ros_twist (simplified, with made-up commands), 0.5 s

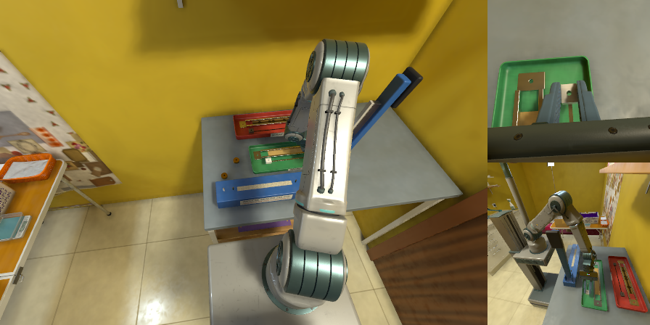R 504 -276 59, 0 -71 -71, -100 0 1, 19. Base. Head -8 54. Camera -3 139 760, 58 -8 -81, -14 -99 0

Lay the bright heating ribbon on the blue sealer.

twist: {linear: {x: -0.078, y: 0.162, z: 0.080}, angular: {x: 0.00, y: 0.00, z: 0.00}}
gripper: {position: 0.011}
cmd_vel: {linear: {x: 0.000, y: 0.000}, angular: {z: 0.000}}
head: {pan: 0.00, tilt: 0.00}
